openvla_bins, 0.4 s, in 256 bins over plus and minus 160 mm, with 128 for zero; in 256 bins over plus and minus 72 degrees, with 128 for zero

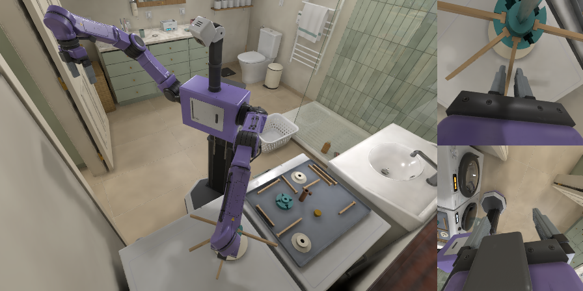R -561 -286 887, -4 71 70, -88 -36 32, 94. L 27 406 828, 3 56 83, 95 25 -21, 22. Base. Camera 1022, 4 -71 -70

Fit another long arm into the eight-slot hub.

128 128 128 128 128 128 255 157 92 109 131 115 114 59 128 128 128
